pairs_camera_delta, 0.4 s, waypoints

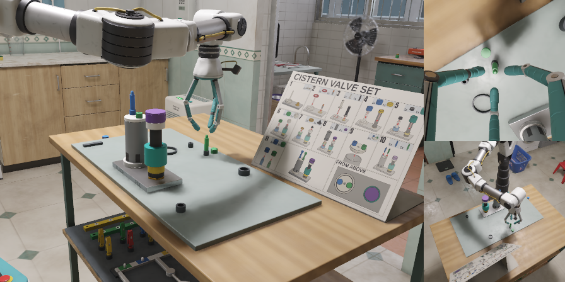R -16 -42 1222, -4 95 31, -40 27 -88, 37, tips 0 -24 199, 22 13 199, -22 12 200. Base. Camera 1240, 3 -95 -31

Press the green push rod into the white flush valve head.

position x=+0 y=+36 z=+10 rotation rx=+0.0 ry=-0.2 rz=+0.0 grip=-17 thumb thumb_x=+0 thumb_y=+8 thumb_z=+0 index index_x=-7 index_y=-4 index_z=+0 middle middle_x=+9 middle_y=-5 middle_z=+0 | base forward=+0 left=+0 turn_left=+0.0
